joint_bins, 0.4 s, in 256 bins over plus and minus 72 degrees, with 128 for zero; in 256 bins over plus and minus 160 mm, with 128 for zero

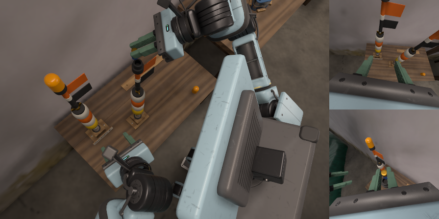R joints 146 40 -63 101 88 -81 -146, 543 -123 1253, 68 44 -58, 55 -84 1, 16. L joints 128 35 -52 123 77 -100 -124, 482 101 1127, 63 -31 -71, -44 -90 0, 60. Torso joints 328. Base. Camera 390 144 1698, 3 -33 -94, -89 -44 13

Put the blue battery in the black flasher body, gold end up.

128 127 128 128 128 128 128 24 128 128 128 128 128 128 128 140 128 128 128 128
